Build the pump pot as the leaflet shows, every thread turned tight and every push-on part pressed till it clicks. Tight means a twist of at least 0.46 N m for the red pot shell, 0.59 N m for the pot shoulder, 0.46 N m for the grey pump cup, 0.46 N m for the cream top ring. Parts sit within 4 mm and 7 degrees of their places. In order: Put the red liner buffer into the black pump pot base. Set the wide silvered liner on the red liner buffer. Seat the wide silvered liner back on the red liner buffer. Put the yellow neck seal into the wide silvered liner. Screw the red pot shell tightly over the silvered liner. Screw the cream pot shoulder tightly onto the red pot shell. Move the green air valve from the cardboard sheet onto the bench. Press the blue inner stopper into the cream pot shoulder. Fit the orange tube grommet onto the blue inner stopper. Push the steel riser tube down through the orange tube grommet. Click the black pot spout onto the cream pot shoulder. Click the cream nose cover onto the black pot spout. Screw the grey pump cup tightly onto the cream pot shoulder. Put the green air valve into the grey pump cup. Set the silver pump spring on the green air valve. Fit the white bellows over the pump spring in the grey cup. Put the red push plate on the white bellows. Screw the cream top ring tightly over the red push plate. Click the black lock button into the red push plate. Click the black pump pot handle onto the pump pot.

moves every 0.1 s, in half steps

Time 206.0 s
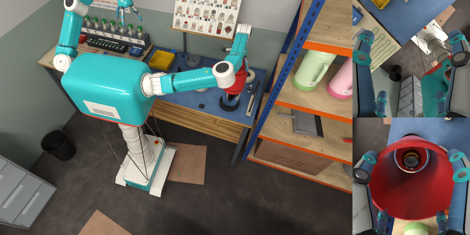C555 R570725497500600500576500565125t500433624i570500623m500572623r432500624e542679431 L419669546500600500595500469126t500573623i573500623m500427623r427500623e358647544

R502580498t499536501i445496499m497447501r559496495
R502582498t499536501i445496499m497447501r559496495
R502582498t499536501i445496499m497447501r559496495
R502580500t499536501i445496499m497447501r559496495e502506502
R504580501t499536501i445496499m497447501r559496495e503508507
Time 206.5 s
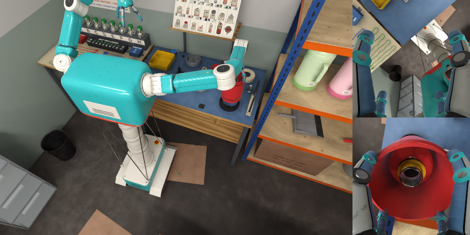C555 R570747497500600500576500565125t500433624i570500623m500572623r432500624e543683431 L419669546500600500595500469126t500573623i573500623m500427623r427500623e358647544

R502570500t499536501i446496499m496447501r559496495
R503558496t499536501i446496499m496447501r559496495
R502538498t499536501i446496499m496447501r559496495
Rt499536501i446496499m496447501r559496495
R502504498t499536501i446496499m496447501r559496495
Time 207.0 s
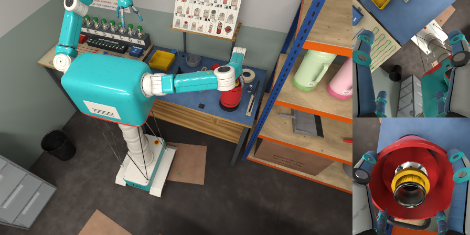C555 R570758497500600500576500565125t500433624i570500623m500572623r432500624e543687432 L419669546500600500595500469126t500573623i573500623m500427623r427500623e358647544

Rt499536501i446496499m496447501r559496495
Rt499536501i446496499m496447501r559496495
R503502496t499536501i446496499m496447501r559496495
R503506494t499536501i446496499m496447501r559496495
R501508494t499536501i446496499m496447501r559496495
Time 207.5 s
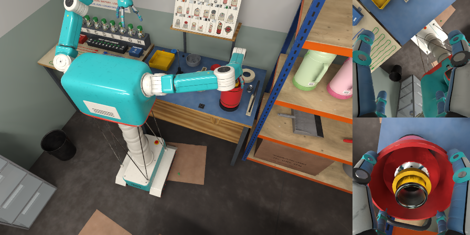C555 R570758497500600500576500565125t500433624i570500623m500572623r432500624e543686432 L419669546500600500595500469126t500573623i573500623m500427623r427500623e358647544

R503510496t499536501i446496499m496447501r559496495
R502510498t499536501i446495499m496447501r559496495
R502508498t499536501i447495499m496447501r559496495
R502508498t499536501i447495499m496447501r559495495
R502508498t499536501i447495499m496447501r559495495
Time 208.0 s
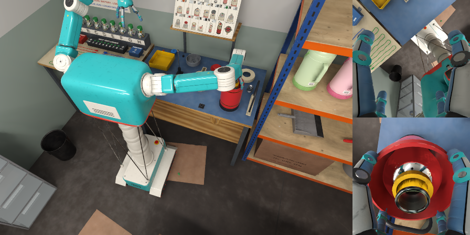C555 R570760497500600500576500565125t500433624i570500623m500572623r432500624e544687432 L419669546500600500595500469126t500573623i573500623m500427623r427500623e358647544

R502508498t499536501i447495499m496448501r559495495
R502510498t499536501i447495499m496448501r559495495
R504510501t499536501i447495499m496448501r560495495
R504508501t499536501i447495499m496448501r560495495
R502508498t499536501i447495499m496448501r560495494
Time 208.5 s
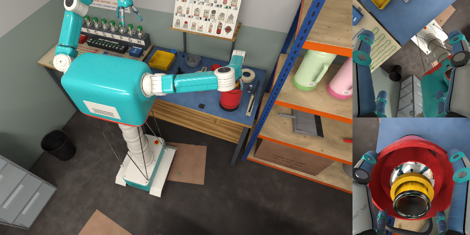C555 R570762497500600500576500565125t500433624i570500623m500572623r432500624e544688432 L419669546500600500595500469126t500573623i573500623m500427623r427500623e358647544

R502508498t499536501i447495499m496448501r560495494
R502508498t499536501i447495499m496448501r560495494
R502510498t499536501i447495499m496448501r560495494
R502510498t499536501i447495499m496448501r560495494
R502512498i448495500m496448502r560495495
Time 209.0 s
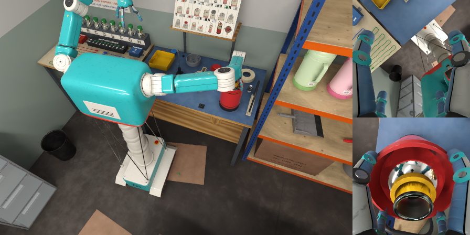C555 R570763497500600500576500565125t500433624i570500623m500572623r432500624e544688433 L419669546501600500595499469126t500573623i573500623m500427623r427500623e358647544

R504502499500500500500i448495500m496448502r560495495 L504500499
R502502500i448495500m496448502r560495495
Rt499536501i448495499m496448501r560495494
Ri448495500m496448502r560495495
Ri448495500m496448502r560495495
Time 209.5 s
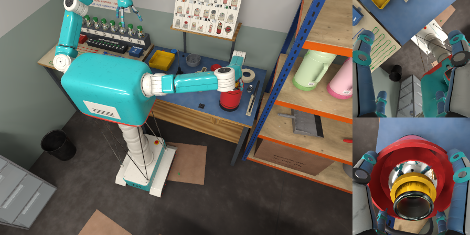C555 R570763497500600501576500565125t500433624i570500623m500572623r432500624e544688432 L419669546500600500595500469126t500573623i573500623m500427623r427500623e358647544

Ri448495500m496448502r560495495
Ri448495500m496448502r560495495
R500504500498518498500i448494500m496448502r560495495
R500508500500546498500i448494500m496448502r560495495
R502510498500570498500t499536501i448494500m496448501r560495494
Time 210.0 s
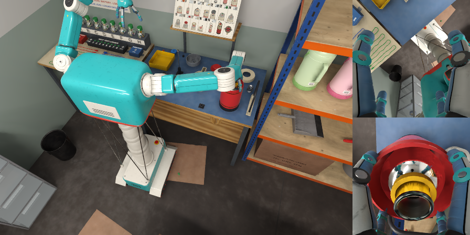C555 R569763497500600500589500546125t500433624i570500623m500572623r432500624e544688432 L419669546501600500595499469126t500573623i573500623m500427623r427500623e358647544

R504512499500586500500t499536501i448494500m495448501r560495494
R504512501500594498500t499536501i448494500m495448501r560495494
R502510500500596498500t499536501i449494500m495448501r560494494
R502512498500596498500t499536501i449494500m495449501r560494494
R504512499500596498500t499536501i449494500m495448501r560494494
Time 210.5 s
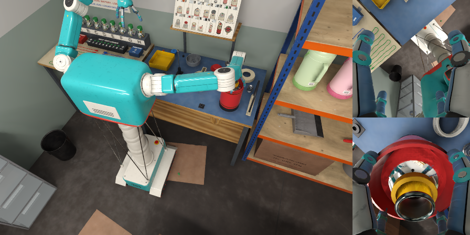C555 R570764497499600501592501462125t500433624i570500623m500572623r433500624e544689432 L419669546501600500595499469126t500573623i573500623m500427623r427500623e358647544

R502510498498596498500t499536501i449494500m495449501r560494494
R502512498498596498500t499536501i449494500m495449501r560494494
R503512496500596498500t499536501i449494500m495449501r560494494
R503512496500596498500t499536501i449494500m495449501r560494494
R503512496498596498500t499536501i449494500m495449501r560494494
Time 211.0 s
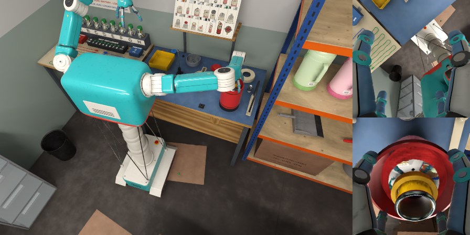C555 R570764497500600501528501404125t500433624i571500623m500572623r433500624e544689433 L419669546501600500595499469126t500573623i573500623m500427623r427500623e358647544

R503514494498596500500t499536501i449494500m495449501r560494494
R503514494500596500500t499536501i449494500m495449501r560494494
R501512494500596498500t499536501i449494500m495449501r560494494
R501512494498596498500t499536501i449494500m495449501r560494494
R501514494498596500500t499536501i449494500m495449501r560494494
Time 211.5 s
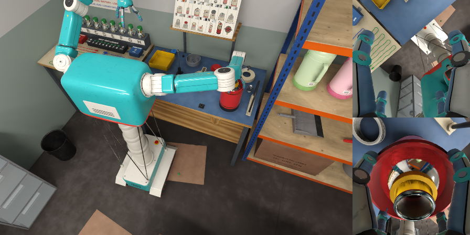C555 R570764497500600500443500418125t500433624i571500623m500571623r433500624e544689433 L419669546501600500595499469126t500573623i573500623m500427623r427500623e358647544

R501514496500596500500t499536501i449494500m495449501r560494494
R500514498500596498500t499536501i449494500m495449501r560494494
R498512498500596500500t499536501i449494500m495449501r560494494
R498512498500596500500t499536501i449493500m495449501r560494494
R500514500500596500500t499536502i449493501m495450502r560494494
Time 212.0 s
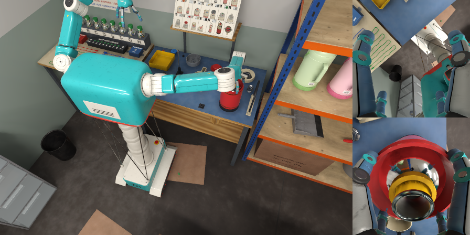C555 R570764497500600500400500493125t500433624i571500623m500571623r433500624e544689433 L419669546500600500595500469126t500573623i573500623m500427623r427500623e358647544

R500514500500596500500t499536502i449493501m495450502r560494494
R498512500500596500500t499536502i449493501m495450502r560494494
R498512500502596500500t499536502i449493501m495450502r560493494
R500514500502596500500t499536502i449493501m495450502r560493494
R500514502502596500500t499536502i449493501m495450502r560493494
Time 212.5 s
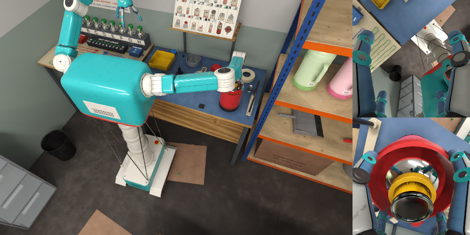C555 R570764496500600500432500573125t500433624i571500623m500571623r433500624e544689433 L419669546501600500595499469126t500573623i573500623m500427623r427500623e358647544

R499512504502594500500t499536502i450493501m495450502r561493494
R499512504502592500500t499536502i450493501m495450502r561493494
R500512502502582500500t499536502i450493501m495450502r561493494
R500512502502566500500t499536502i450493501m495451502r561493494
R501512504502536500500t499536502i450493501m495451502r561493494
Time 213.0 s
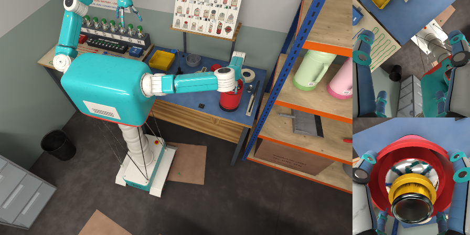C555 R570764496500600499497501600125t500433624i571500623m500571623r433500624e544689433 L419669546501600500595499469126t500573623i573500623m500427623r427500623e358647544

R501512504502512500500t499536501i450493500m495451502r561493494
Rt499536502i450493501m495451502r561493494
Rt499536502i450492501m495451502r561493494
R504504501500500500500t499525503i464497504m497465505r545497501
R502504502t500507502i490498503m499490503r513498503
R501506504t500499500i501500500m500501500r499500500
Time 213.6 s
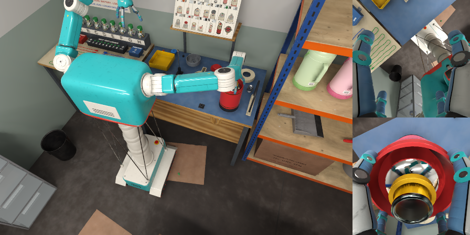C555 R570764496500600499500501600126t500432624i572500622m500572622r432500624e544689433 L419669546500600500595500469126t500573623i573500623m500427623r427500623e358647544

Rt500498500i502500500m500502500r498500500
R502506502502494500500t500497500i503500500m500503499r498500500
R502506502502470500500t500496499i503500499m500503498r497500499
R502504502500442500500t500497499m500501500r497500499
R502502500500416500500t500498499i501500500r497500499
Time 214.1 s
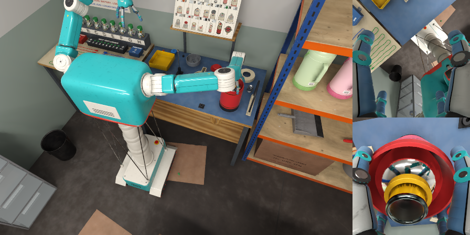C555 R570765497500600500470500595126t500425622i576500621m500576621r425500622e544689433 L419669546500600500595500469126t500573623i573500623m500427623r427500623e358647544

R502502498500400502500r498500499
R504502499498394502500i499500500
R504504499498392500500i499500500r501500500
R502502498500392500500t500501500
R502502498500392502500
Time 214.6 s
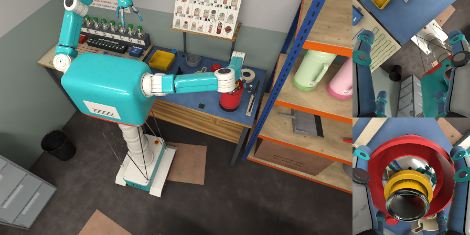C555 R570764497500600500404500527126t500424621i575500622m500575622r424500621e544690432 L419669546500600500595500469126t500573623i573500623m500427623r427500623e358647544

R502502498498392502500
R504504499498392500500
R504504499500390500500
R502502500500392502500
R502502498498392502500
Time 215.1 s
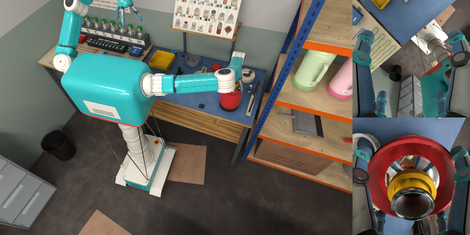C555 R570765497500600500427500432126t500425621i576500621m500575622r425500621e544690432 L419669546500600500595500469126t500573623i573500623m500427623r427500623e358647544

R502504498498396500500
R502504498500412500500
R502502498500434502500
R502502498500464502500i499500501
R504502501500488500500
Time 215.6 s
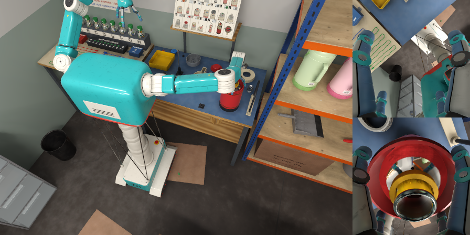C555 R570765497500600500479500402126t500425621i576500621m500575622r425500621e544691432 L419669546500600500595500469126t500573623i573500623m500427623r427500623e358647544

hold
Rt500505502i494500502m500493501r504500502
R502504498i493500501
Ri499500500m500499500
Ri501500500m500503500r506500501
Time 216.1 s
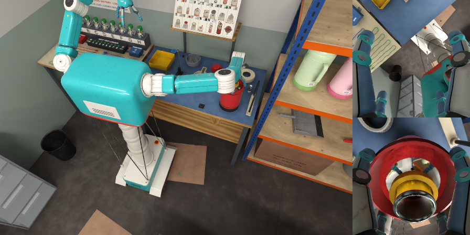C555 R570765497500600500479500402126t500429623i574500622m500573622r428500623e544691432 L419669546500600500595500469126t500573623i573500623m500427623r427500623e358647544

Rt500497499r505500500
R502502498i502500499r504500500
Rt500507502i490500503m500490503r509500503
Rm500490503
Rt500509502i490500504m500491503r509500503
Rt500508502i490500504m500491503r511500503
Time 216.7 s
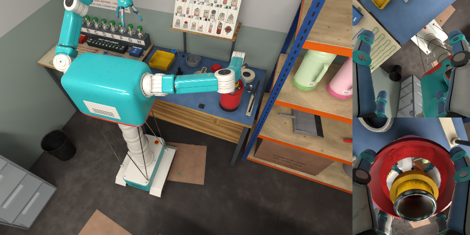C555 R570765497500600500479500402126t500431624i574500622m500572623r432500624e544691432 L419669546500600500595499469126t500573623i573500623m500427623r427500623e358647544

Rt500508502i488500504m500489503r513500503
Rt500509502i486500504m500487504r515500503
Rt500510502i484500505m500485504r516500503
Rt500512502i483500505m500484504r518500503
Rt500513503i481500506m500482505r519500504
Rt500514503i479500506m500481505r521500504
Rt500515504i478500506m500479505r522500504
R502508498500510500500t500516503i476500505m500477505r524500503
R502514498500526500500t500517503i474500506m500476505r526500503 L504500499
R502518498500542500500t500518503i473500506m500474505r528500503
R502524498500556500500t500519503i471500506m500472505r529500503
